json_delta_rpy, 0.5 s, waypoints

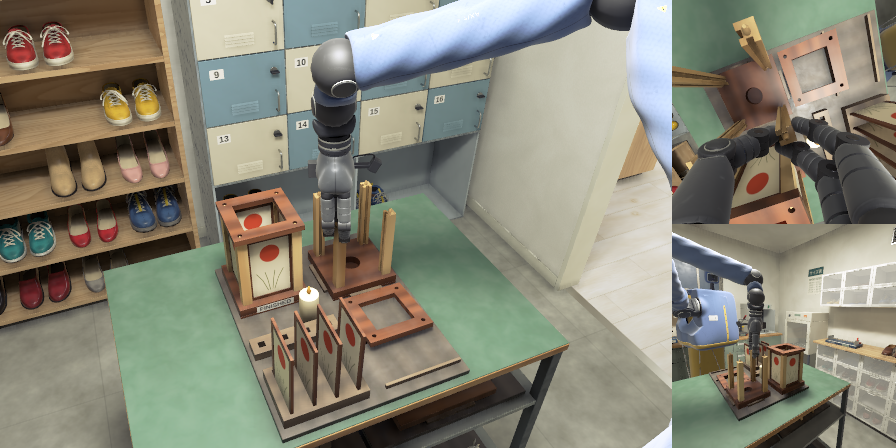R 798 -146 186, -5 -1 -100, -83 56 4, 2, tips 0 -16 176, 15 18 178, -15 -1 174. Base. Camera 67 369 880, 65 -46 -61, -56 -83 2

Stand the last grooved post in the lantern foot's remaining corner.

{"arm": {"position": {"x": 0.0, "y": -0.1, "z": -0.2}, "rotation": {"roll": -0.2, "pitch": 0.0, "yaw": 0.2}, "grip": 0.15, "thumb": {"thumb_x": 0.0, "thumb_y": -11.1, "thumb_z": 0.1}, "index": {"index_x": 0.0, "index_y": 10.4, "index_z": 0.2}, "middle": {"middle_x": 0.0, "middle_y": 21.3, "middle_z": 3.1}}}
